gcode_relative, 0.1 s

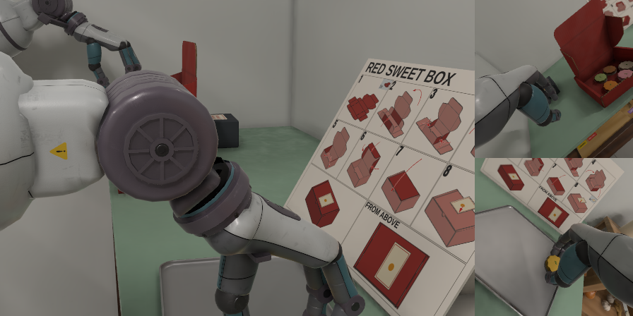R 766 -517 26, 3 0 -100, 99 13 3, 45, tips 22 25 153, 30 90 155, 6 91 155. L 649 409 173, 16 -3 -99, -96 22 -17, 24, tips 21 -36 153, 30 -80 154, 5 -80 154. Base. Camera 616 -917 318, 25 94 -25, 97 -25 0

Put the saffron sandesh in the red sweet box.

T1 G91 G1 X0.0 Y0.0 Z11.2 A0.0 B0.0 C0.0 S30.5
